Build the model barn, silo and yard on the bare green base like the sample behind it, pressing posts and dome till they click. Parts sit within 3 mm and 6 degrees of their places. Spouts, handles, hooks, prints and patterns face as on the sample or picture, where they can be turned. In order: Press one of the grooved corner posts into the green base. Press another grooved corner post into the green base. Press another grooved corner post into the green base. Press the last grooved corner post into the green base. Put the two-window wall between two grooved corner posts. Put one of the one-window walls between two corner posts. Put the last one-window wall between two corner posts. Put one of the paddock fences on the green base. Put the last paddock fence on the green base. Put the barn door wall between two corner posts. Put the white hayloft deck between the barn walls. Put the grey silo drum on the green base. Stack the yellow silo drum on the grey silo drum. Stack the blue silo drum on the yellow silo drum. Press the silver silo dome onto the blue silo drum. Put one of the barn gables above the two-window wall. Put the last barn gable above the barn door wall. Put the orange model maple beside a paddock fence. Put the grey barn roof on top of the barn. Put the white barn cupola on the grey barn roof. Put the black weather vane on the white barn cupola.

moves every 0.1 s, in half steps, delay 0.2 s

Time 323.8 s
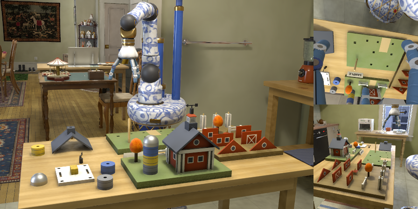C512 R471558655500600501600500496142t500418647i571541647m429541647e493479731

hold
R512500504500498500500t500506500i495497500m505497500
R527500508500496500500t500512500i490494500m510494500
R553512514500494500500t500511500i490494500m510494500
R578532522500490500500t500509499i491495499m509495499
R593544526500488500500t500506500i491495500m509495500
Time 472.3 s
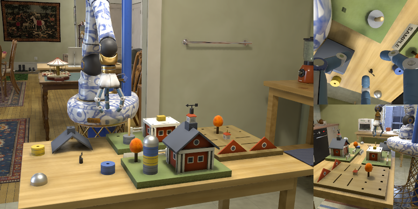C512 R452585606500600499530499404063t500461647i535520647m466520647e433463660

R390534462500500502500e500514447
R387536469
R386536477
R385538483
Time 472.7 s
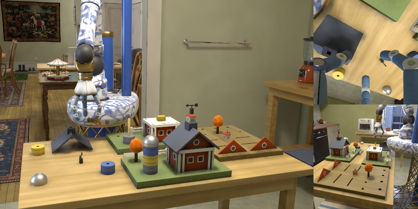C512 R430591598501600500530500405063t500461647i535520647m466520647e432465650

R387538487500500502500
R387538487
R387540487
R395550489
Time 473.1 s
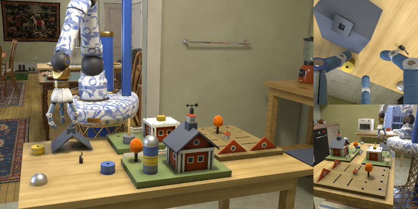C512 R407599595501600500530500405063t500461647i535520647m466520647e426469638

R408560491
R440562493500500502500
R470556498
R492534501
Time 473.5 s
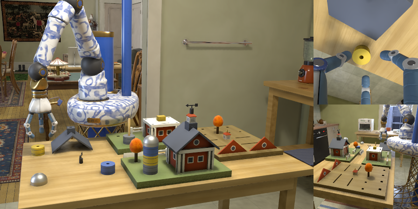C512 R386610593501600500530500405063t500461647i535520647m466520647e414477627

hold
hold
R500500500
R500502500
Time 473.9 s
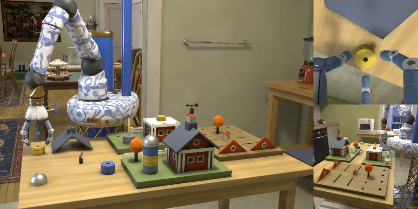C512 R384616593501600500530500405063t500461647i535520647m466520647e409482622

R498514500
R498526500502500500500
R498536500
R500536500
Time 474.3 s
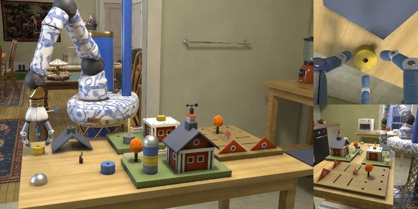C512 R384618593500600500530500405063t500461647i535520647m466520647e408482621

R500522500
hold
R500500500
hold
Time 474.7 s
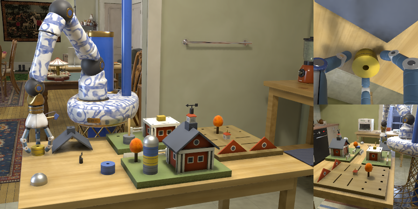C512 R384624592500600501530501405063t500461647i535520647m466520647e406487617

Rt500503500i497499500m503498500
Rt500505500i495498500m505497500
Rt500505500
Rt500505500i496497500m505497500
Rt500505500i496497500m505497500
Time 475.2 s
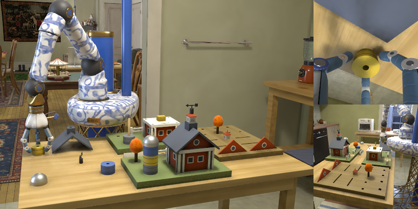C512 R384624592500600501530500405056t500464647i532519647m469518647e405487617

R500500500t500505500i496497500m505497500
Rt500501500i496498500m501500500
Rt500507498i491495497m509495497
Rt500520492i475486488m526485487
Rt500532484i462478475m539478474
R500500500t500534481i460477471m541477470
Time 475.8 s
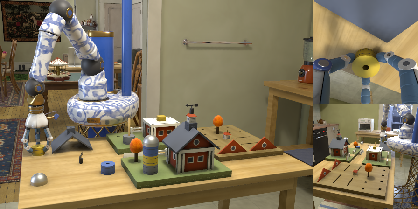C512 R384624592500600501530500405046t500469647i527516647m473515647e405487617

hold
Rt500532483
Rm540476471
R500496500t500531484
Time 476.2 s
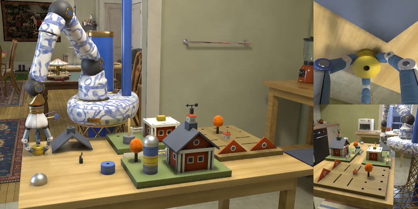C512 R384624592500600501530500405043t500472645i527515646m475515646e405487617

R500494500
R500490500
R502486500
R512462502
R528438502
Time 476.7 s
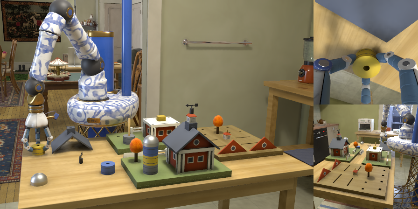C512 R384623592500600501530500405043t500472645i527515646m475515646e406486617

R556426502
R578428503i459478472
R590432503500500500500
R596436506
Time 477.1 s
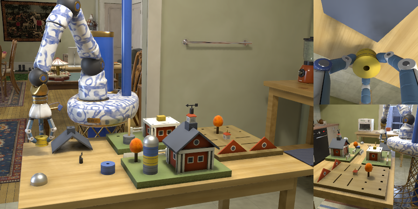C512 R390612593500600500530500405043t500472645i527515646m475515646e414478624

R600444509
R603452513
R605460515500500498500
R606464520
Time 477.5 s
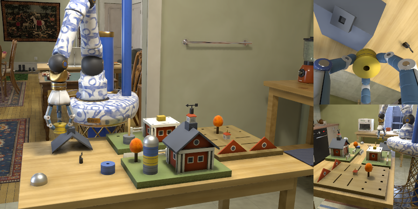C512 R409599594500600500530500404043t500472645i526516646m474515646e427469637

R607468526
R606472532
R606474538
R605474542
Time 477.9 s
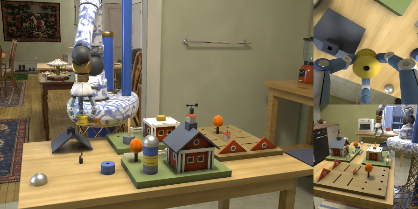C512 R431591598499600500530500404043t500472645i526516646m474515646e433465649

R605474544
R605478544
R602484547
R596492547
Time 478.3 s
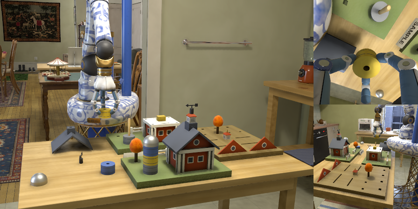C512 R453585606499600500530500404043t500472645i526516646m474515646e435463658

R573508537
R547524523
R521522511
R508508503
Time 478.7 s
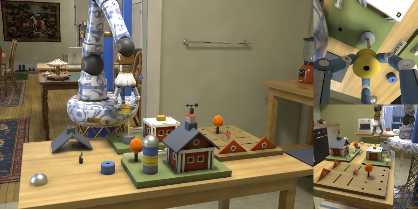C512 R472584615499600500530500405043t500472645i526516646m474515646e438463660

hold
hold
R500510500
R498518500498500498500
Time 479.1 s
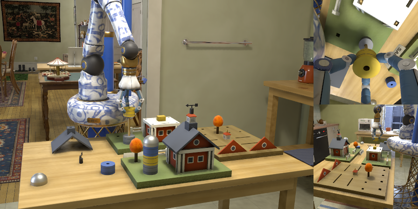C512 R475587617499600500530500404043t500472645i526516646m474515646e441464659

R500522500
R500520500i459478471
R500512500
hold
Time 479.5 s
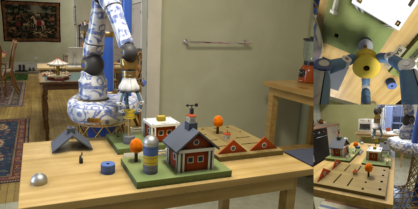C512 R475590616500600499530499404043t500472645i526516646m474515646e442464657

hold
R498514500e517504494
R500532500e529510484
R500546500
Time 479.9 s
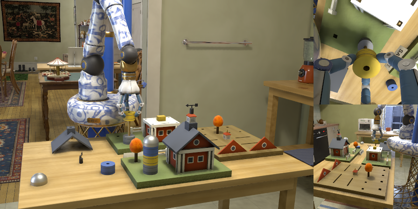C512 R475591617500600499530499404043t500472645i526516646m474515646e443465656

R498550500t500530485m541478470
R500554498t500527486i457481471m545485470
R500554498
R501544496
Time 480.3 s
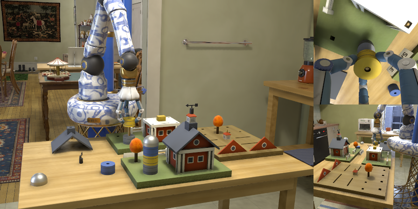C512 R475600617500600500530499404042t500474645i528513646m472509646e450468651

R500532498500500500500i456482470m546486469
R500518498
Rt500526487i457482471m545486470
hold
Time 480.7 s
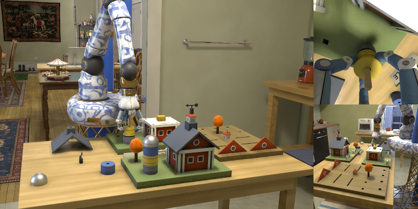C512 R475608617500600500530500404042t500474645i528513646m472510646e456472644

R501500496t500525488m546487471
Rt500506496i473490487m528493487
Rt500480500i513508500m487507500
Rt500481499
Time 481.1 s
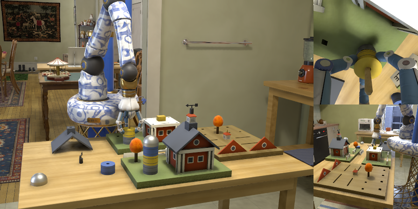C512 R475610617500600500530500404041t500475645i528513646m472511646e456473643

Rt500479499i513511500m487509500
Rt500496501i506505500m493506500
Rt500504502i497500501m502503501
Rt500508502i494498501m505501501
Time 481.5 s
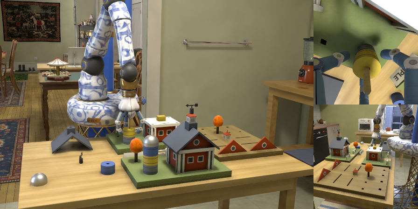C512 R475610616500600500530500404071t500455644i539520646m462517646e456473643

Rm505500501
Rt500502501i497499500
Rm502500500
hold
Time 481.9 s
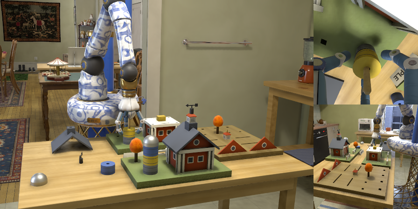C512 R475610617500600500530500404065t500460646i536520647m464520647e456473643

hold
R500492500i499500500
R500484500
R500474500
R500462498
R499436492
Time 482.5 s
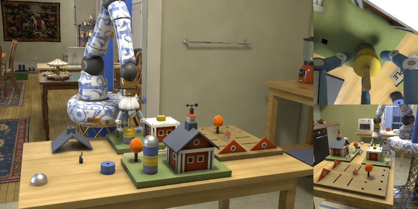C512 R475608616500600500530500404064t500460647i534520647m465520647e455472644

R495414479
R489418452
R485440423
R482478400
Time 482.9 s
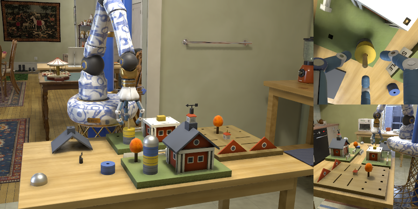C512 R474596615501600499530499405063t500460647i534520647m465520647e447466652

R480508392
R478526388
R478530388
R478530390
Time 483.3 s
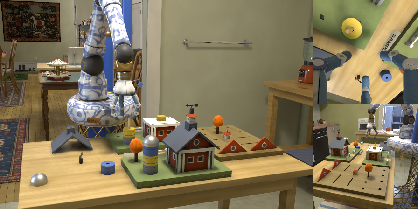C512 R471590596500600500530500404063t500460647i534520647m465520647e446468647

R480532390500500500500
R479540394
R481550398
R483564409
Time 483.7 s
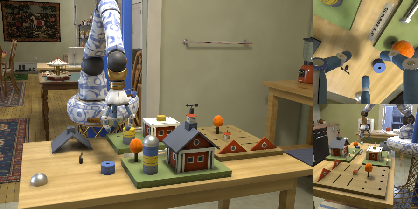C512 R466596573500600501530501404063t500460647i534520647m465520647e450477629

R485576421
R490572444
R495558467
R498532486
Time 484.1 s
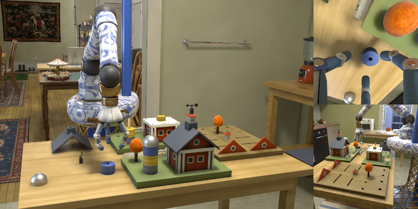C512 R463606556500600502530502404063t500460647i534520647m465520647e450492613

hold
hold
hold
hold
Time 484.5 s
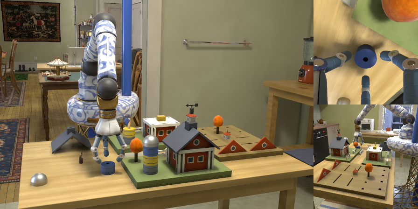C512 R462616549500600501529501404063t500460647i534520647m465520647e450499608

R498514500
R498528500
R498538500
R500536500
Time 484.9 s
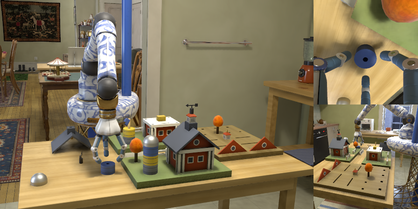C512 R461617550501600501529501404063t500460647i534520647m465520647e450499608

R500522500
hold
hold
hold
